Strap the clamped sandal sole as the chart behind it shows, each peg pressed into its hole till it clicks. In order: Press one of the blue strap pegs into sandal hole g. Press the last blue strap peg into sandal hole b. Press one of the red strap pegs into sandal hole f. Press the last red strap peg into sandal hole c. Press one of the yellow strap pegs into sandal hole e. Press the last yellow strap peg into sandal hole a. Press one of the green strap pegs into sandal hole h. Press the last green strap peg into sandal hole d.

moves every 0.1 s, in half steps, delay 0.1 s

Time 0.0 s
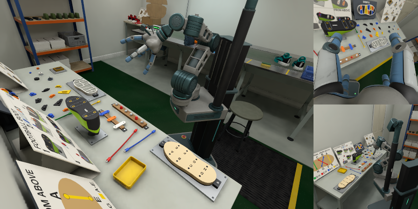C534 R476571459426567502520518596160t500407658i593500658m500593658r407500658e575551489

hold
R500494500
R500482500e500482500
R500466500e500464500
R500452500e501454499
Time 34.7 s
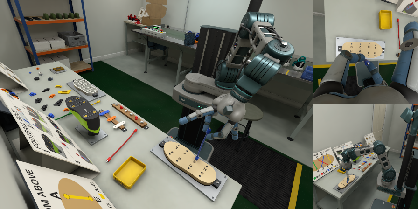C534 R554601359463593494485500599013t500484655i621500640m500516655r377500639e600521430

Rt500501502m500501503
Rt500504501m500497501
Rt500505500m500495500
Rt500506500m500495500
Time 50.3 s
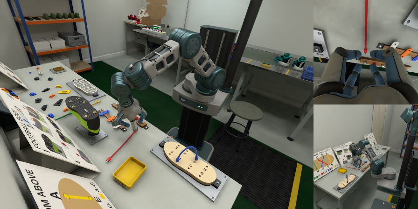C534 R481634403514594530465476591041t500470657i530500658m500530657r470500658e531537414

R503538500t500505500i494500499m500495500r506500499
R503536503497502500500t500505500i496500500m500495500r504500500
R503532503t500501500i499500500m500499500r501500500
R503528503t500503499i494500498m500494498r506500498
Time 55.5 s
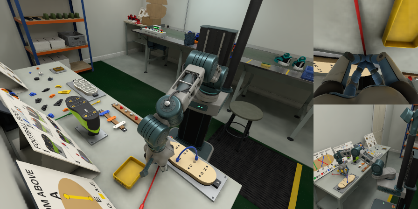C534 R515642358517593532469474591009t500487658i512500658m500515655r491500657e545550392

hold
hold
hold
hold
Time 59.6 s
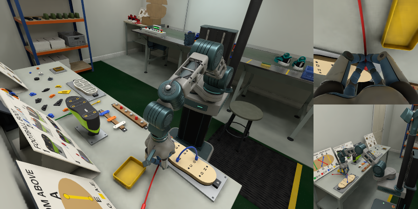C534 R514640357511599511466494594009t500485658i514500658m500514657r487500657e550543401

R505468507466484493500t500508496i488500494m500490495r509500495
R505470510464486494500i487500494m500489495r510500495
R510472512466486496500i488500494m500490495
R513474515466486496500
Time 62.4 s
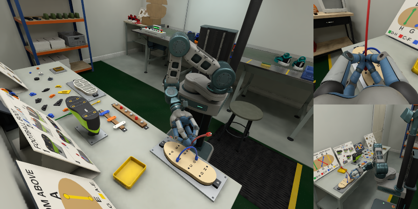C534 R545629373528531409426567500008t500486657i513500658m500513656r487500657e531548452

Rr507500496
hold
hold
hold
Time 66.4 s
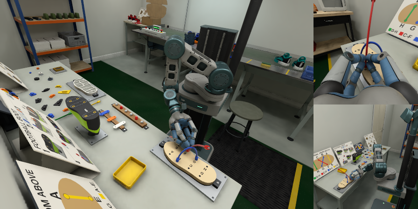C534 R544633374527531409426567500010t500487657i513500657m500516659r485500658e527552453

Rm500498499
Rr502500499
hold
R502502504
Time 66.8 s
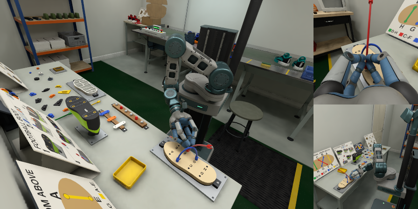C534 R544632373528531409426567500009t500487657i513500657m500515658r486500658e528550453

hold
hold
hold
hold
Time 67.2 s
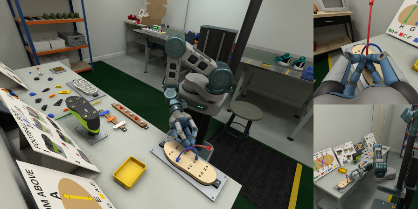C534 R544632373528531409426567500008t500487657i513500657m500514658r487500657e528550453

hold
R502496504
R502492504
R503492503
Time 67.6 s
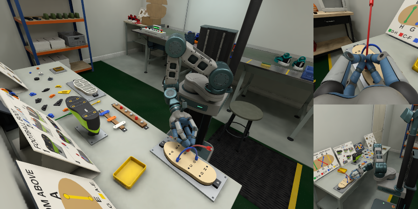C534 R544631374528531409426567500008t500487657i513500657m500514658r487500657e528550453

R503494500
R503496500
hold
hold
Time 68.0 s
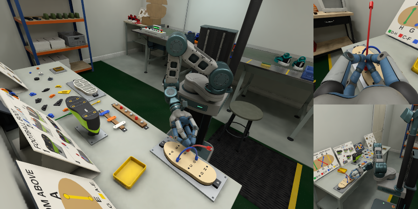C534 R544630373528531409426567500008t500487657i513500657m500514658r487500657e529548452

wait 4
R503508503
R506516503
R506516500
R504510501
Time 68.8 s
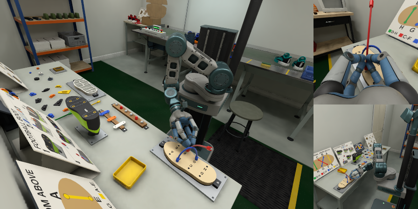C534 R545631373528531409426567500008t500487657i513500657m500514658r487500657e528550452

R503508500
R503508500
R503508500
R504508501
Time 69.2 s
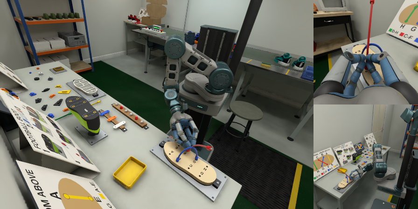C534 R545633372528531409426567500008t500487657i513500657m500514658r487500657e527551452

R502508504
R502510507
R500512508m500501500
R500512508
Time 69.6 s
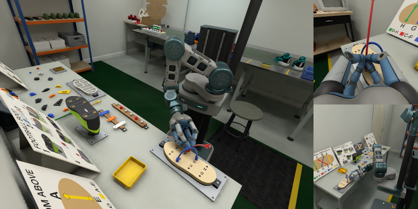C534 R545634372527531409426567500006t500487657i513500657m500512657r487500657e526553452

R500516508
R500520508m500502501
R499522510
R498516509
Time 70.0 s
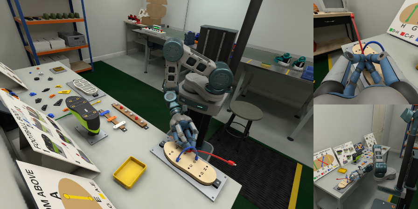C534 R545635373528529409426567499005t500487657i513500657m500511656r485500658e525555453

Rm500504501e497516486
Rm500506502
R500512506m500507502
Rm500508503
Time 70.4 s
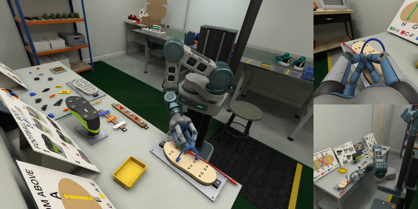C534 R545637373528531409425566500003t500487657i514500657m500509656r486500658e526555453

Rm500509503
R499510504m500510503
R499506504m500511503
R500500503m500512503
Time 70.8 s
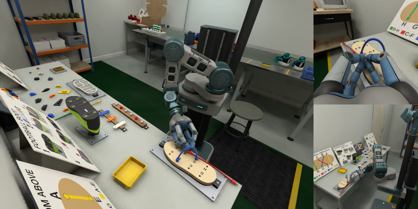C534 R545637373528532409425566500003t500487657i514500658m500509656r486500658e526555452

R500496503m500512504
R499496501m500510503
hold
R501500501m500503501
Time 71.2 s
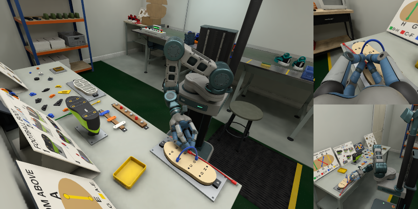C534 R545636373527532409425566501011t500487657i514500657m500517658r486500658e526554452

Rm500501500
Rm500499500
hold
Rm500497500
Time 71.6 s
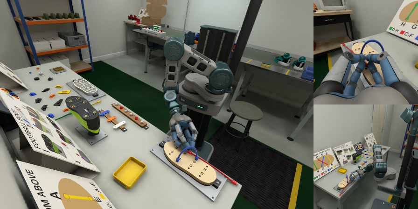C534 R545636373527531409426567501014t500487657i514500657m500520659r486500658e526554452

R503502503m500496499
Rm500495499
Rm500496498
Rm500497499
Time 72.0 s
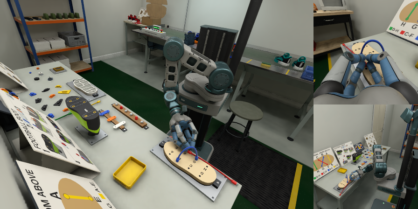C534 R545636373528531409426567500010t500487657i514500657m500517659r486500658e526554452

R502498504t500491500i509500500m500507499r491500500
R502490504
R502482504503500503500
R506480505507498507500
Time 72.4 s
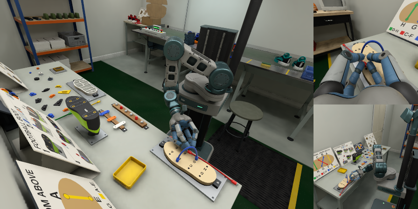C534 R545635373528531409426567500019t500480657i519500657m500519657r481500658e526553453

R509480508512498514500
R510476510519496520500m500501500
R515474511524494525500e585418461
R517476508526494524500e603424462
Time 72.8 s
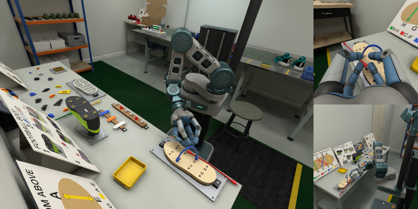C534 R546630374526542413420560505025t500478657i522500657m500522657r477500658e536540450

R524480503528492526500e612438464
R531484499528490526500e614448471
R538486494528490526500e609454476
R542488490529490524500e598466479
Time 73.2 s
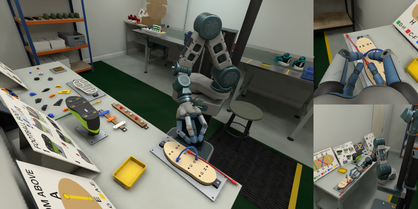C534 R549626375522561423411545510025t500478657i523500657m500523657r477500658e561525445

R543490486529490524500
R546490485528490523500
R545492484529488522500
R543494480531488523500
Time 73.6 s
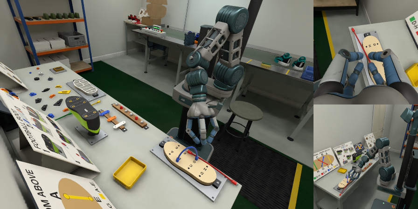C534 R559624372514580442403524510026t500478657i523500657m500523657r477500658e583517444

R542496479531488523500
R540496474529488522500
R537498472531486520500
R536500467532486519500
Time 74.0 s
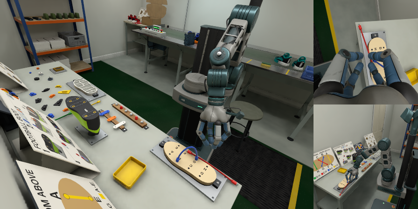C534 R567623367505593463400507505026t500478657i523500657m500523657r477500658e593517443

R534502466532486519500
R530504462530486517500
R528504461532486516500
R530506459532486516500
